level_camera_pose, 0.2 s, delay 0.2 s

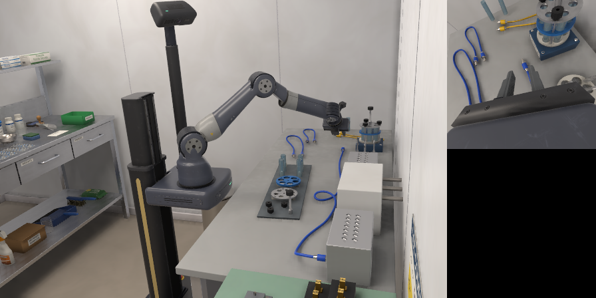R 501 577 1849, 35 64 68, 89 0 -45, 31. Base. Camera 692, -3 31 95, 100 9 0
R625644712535564568589500455031 B500500500

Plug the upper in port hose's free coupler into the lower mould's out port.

R625655713
